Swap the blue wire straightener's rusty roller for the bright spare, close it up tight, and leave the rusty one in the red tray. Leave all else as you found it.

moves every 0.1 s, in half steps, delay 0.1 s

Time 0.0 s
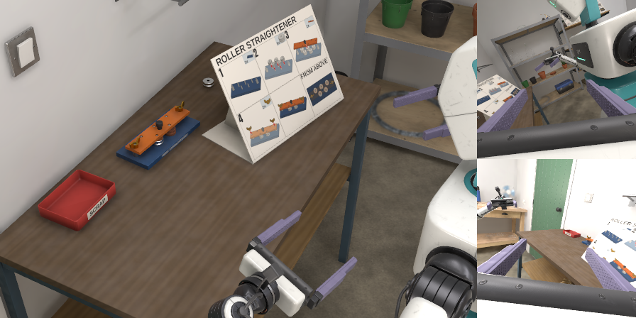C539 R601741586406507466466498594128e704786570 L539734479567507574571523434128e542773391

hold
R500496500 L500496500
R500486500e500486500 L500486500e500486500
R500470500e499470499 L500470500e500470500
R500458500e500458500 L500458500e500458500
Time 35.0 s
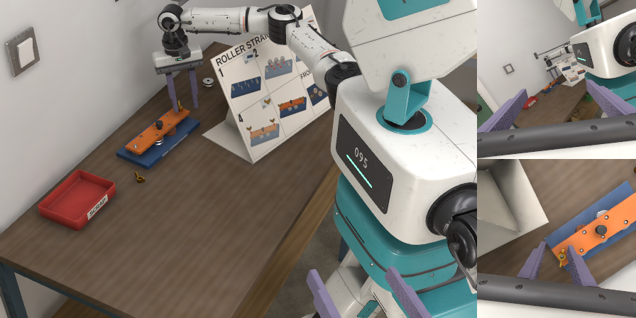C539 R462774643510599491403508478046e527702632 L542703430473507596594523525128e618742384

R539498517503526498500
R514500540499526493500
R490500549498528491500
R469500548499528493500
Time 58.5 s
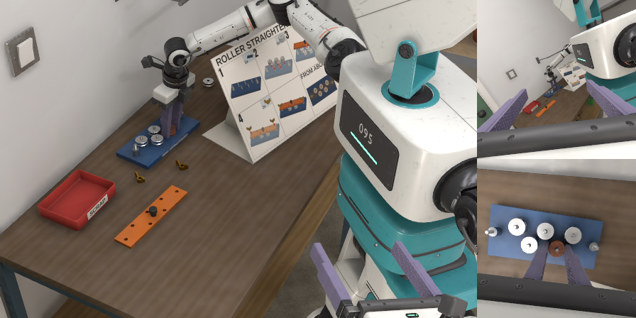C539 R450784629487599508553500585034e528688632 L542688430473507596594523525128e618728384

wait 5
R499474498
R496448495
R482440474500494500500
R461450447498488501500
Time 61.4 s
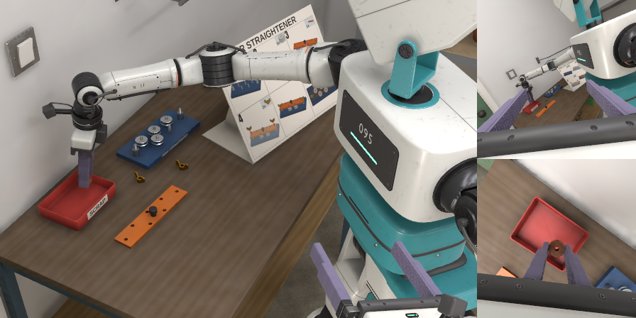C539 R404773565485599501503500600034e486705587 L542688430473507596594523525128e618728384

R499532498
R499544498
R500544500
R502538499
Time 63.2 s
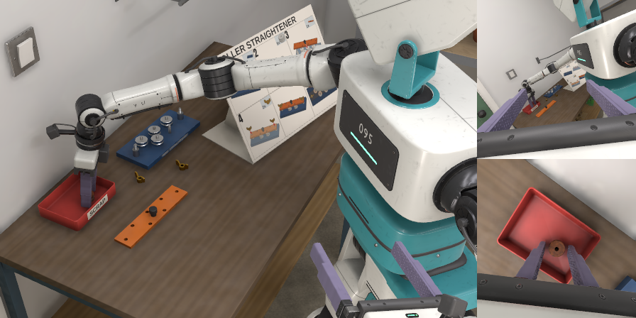C539 R404787565485599501503500600049e486710582 L542688430473507596594523525128e618728384

R514428517501504502500
R530432535500508500500
R549456558500512500500
R564484577500516500500
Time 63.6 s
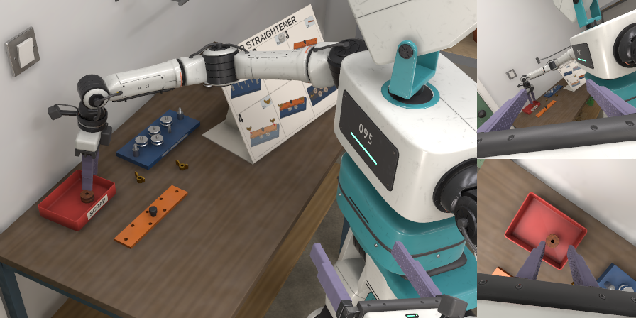C539 R407773569484599502506499600049e489705592 L542688429473507596594523525128e618728384

R571500584500520500500
R571502587500520500500
R571502587499518498500
R570502588499518498500
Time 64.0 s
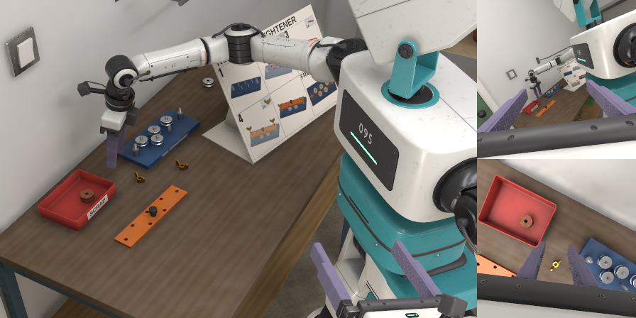C539 R423771589483598505521499598049e506702617 L542688430473507596594523525128e618728384

R567502587500518500500
R565500589500520500500
R564500590500520500500
R564500590500520500500
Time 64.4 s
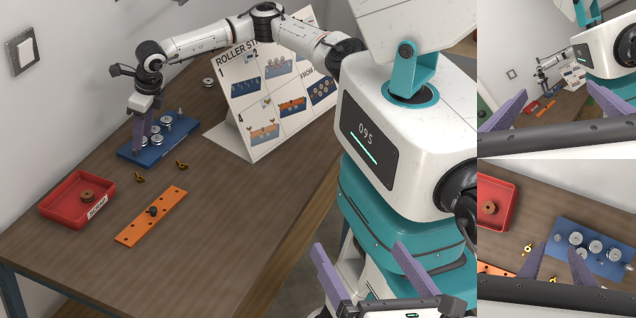C539 R436771606483598507533499594049e517696627 L542688430473507596594523525128e618728384

R562502591500520500500
R560502592500520500500
R559500594500518500500
R559500594500520500500e551460513
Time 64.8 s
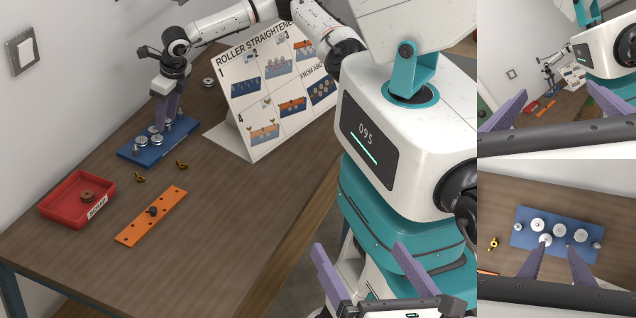C539 R451772628483598510548500588049e534681634 L542688430473507596594523525128e618728384

R556500596501520502500
R553500596501520502500
R551500597502522499500
R547498601502522499500
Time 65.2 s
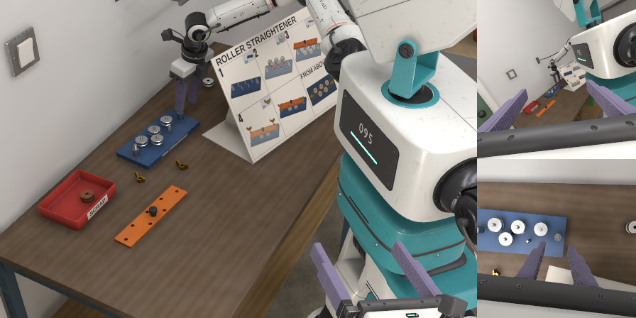C539 R462772646484598512559500580049e542676636 L542688430473507596594523525128e618728384

R541500603501522502500
R536500604501524502506
R528500606501524502500
R516500607501522502510
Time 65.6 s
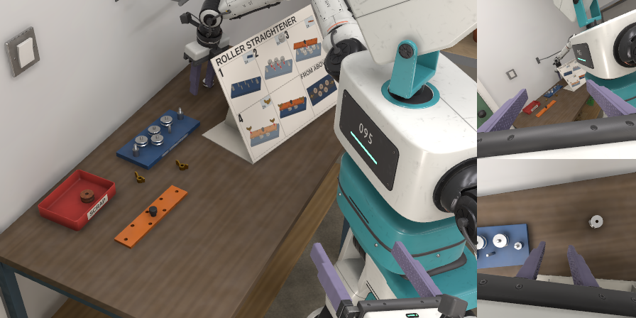C539 R471772669486598515573500569049e545673636 L542688430473507596594523525128e618728384

R509500605503522500500
R506502597503520500512
R502510573503516500500
R499518544503510500500
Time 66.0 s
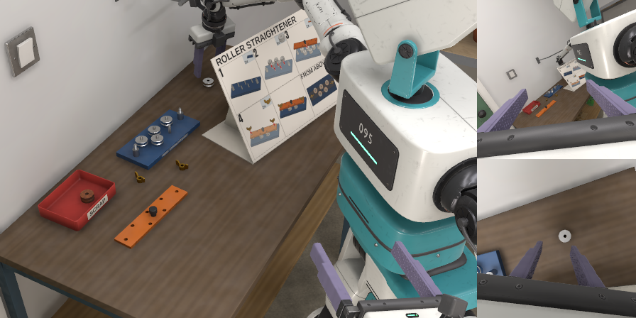C539 R474772691488598518583500556061e538680635 L542688430473507596594523525128e618728384

R501516520
hold
hold
hold
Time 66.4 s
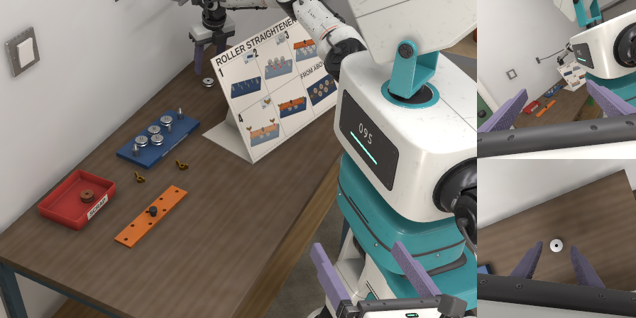C539 R474774697488597519585500552061e533685634 L542688430473507596594523525128e618728384

R500518500500500500495
R500536500500500500489
R497546500
R500548500500500500486
